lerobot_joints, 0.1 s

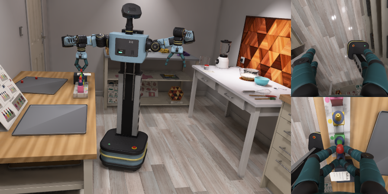R joints 65 76 -56 127 91 -101 123, 374 -286 1011, 0 0 -100, 28 -96 0, 12, tips 19 -13 131, 19 16 131, -19 6 129, -19 -7 128. L joints 1 108 15 106 111 -99 110, 388 419 1123, 0 0 -100, 0 -100 0, 112, tips 19 66 131, 19 -66 131, -19 -66 131, -19 66 131. Torso joints 708. Base. Camera 2159 450 1482, -94 -12 -33, -15 99 7
{"right_j1.pos": 64.7, "right_j2.pos": 75.7, "right_j3.pos": -55.7, "right_j4.pos": 127.2, "right_j5.pos": 91.1, "right_j6.pos": -101.4, "right_j7.pos": 123.4, "right_grip.pos": 11, "right_thumb_x.pos": 18.5, "right_thumb_y.pos": -12.9, "right_thumb_z.pos": 131.1, "right_index_x.pos": 18.6, "right_index_y.pos": 15.7, "right_index_z.pos": 131.0, "right_middle_x.pos": -18.6, "right_middle_y.pos": 5.9, "right_middle_z.pos": 128.5, "right_ring_x.pos": -18.6, "right_ring_y.pos": -7.1, "right_ring_z.pos": 128.4, "left_j1.pos": 0.6, "left_j2.pos": 107.7, "left_j3.pos": 14.6, "left_j4.pos": 105.8, "left_j5.pos": 111.4, "left_j6.pos": -99.1, "left_j7.pos": 109.8, "left_grip.pos": 100, "left_thumb_x.pos": 18.6, "left_thumb_y.pos": 66.1, "left_thumb_z.pos": 131.1, "left_index_x.pos": 18.6, "left_index_y.pos": -66.1, "left_index_z.pos": 131.0, "left_middle_x.pos": -18.6, "left_middle_y.pos": -66.1, "left_middle_z.pos": 131.0, "left_ring_x.pos": -18.6, "left_ring_y.pos": 66.1, "left_ring_z.pos": 131.0, "t1.pos": 707.8, "forward.pos": 0.0, "left.pos": 0.0, "turn_left.pos": 0.0}

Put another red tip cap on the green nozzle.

{"right_j1.pos": 64.2, "right_j2.pos": 75.7, "right_j3.pos": -56.1, "right_j4.pos": 127.4, "right_j5.pos": 90.6, "right_j6.pos": -100.8, "right_j7.pos": 123.4, "right_grip.pos": 0, "right_thumb_x.pos": 18.5, "right_thumb_y.pos": -5.2, "right_thumb_z.pos": 128.3, "right_index_x.pos": 18.6, "right_index_y.pos": 4.7, "right_index_z.pos": 127.0, "right_middle_x.pos": -18.6, "right_middle_y.pos": 3.9, "right_middle_z.pos": 127.5, "right_ring_x.pos": -18.6, "right_ring_y.pos": -5.1, "right_ring_z.pos": 127.4, "left_j1.pos": 0.6, "left_j2.pos": 107.7, "left_j3.pos": 14.6, "left_j4.pos": 105.8, "left_j5.pos": 111.4, "left_j6.pos": -99.1, "left_j7.pos": 109.8, "left_grip.pos": 100, "left_thumb_x.pos": 18.6, "left_thumb_y.pos": 66.1, "left_thumb_z.pos": 131.1, "left_index_x.pos": 18.6, "left_index_y.pos": -66.1, "left_index_z.pos": 131.0, "left_middle_x.pos": -18.6, "left_middle_y.pos": -66.1, "left_middle_z.pos": 131.0, "left_ring_x.pos": -18.6, "left_ring_y.pos": 66.1, "left_ring_z.pos": 131.0, "t1.pos": 707.8, "forward.pos": 0.0, "left.pos": 0.0, "turn_left.pos": 0.0}
